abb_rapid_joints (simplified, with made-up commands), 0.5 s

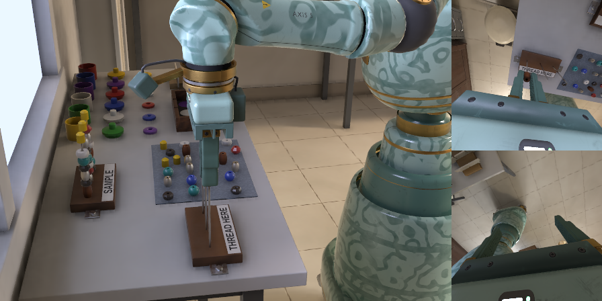R joints 1 120 20 136 -88 90 -157, 334 -307 276, 0 0 -100, 0 -100 0, 110. L joints 68 59 -36 52 103 -122 31, 509 615 136, 2 1 -100, 12 -99 -1, 14. Torso joints 283. Camera 501 1329 520, -2 -90 -44, -100 2 -1
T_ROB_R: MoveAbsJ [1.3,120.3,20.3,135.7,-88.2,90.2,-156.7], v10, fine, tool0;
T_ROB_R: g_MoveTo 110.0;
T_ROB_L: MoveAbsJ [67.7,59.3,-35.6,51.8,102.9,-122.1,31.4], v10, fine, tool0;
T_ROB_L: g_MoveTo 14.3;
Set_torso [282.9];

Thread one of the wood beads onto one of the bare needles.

T_ROB_R: MoveAbsJ [1.3,120.3,20.2,135.7,-88.2,90.2,-156.8], v10, fine, tool0;
T_ROB_L: MoveAbsJ [63.5,57.7,-35.2,49.3,98.4,-114.2,26.1], v80, fine, tool0;
T_ROB_L: g_MoveTo 0.0;
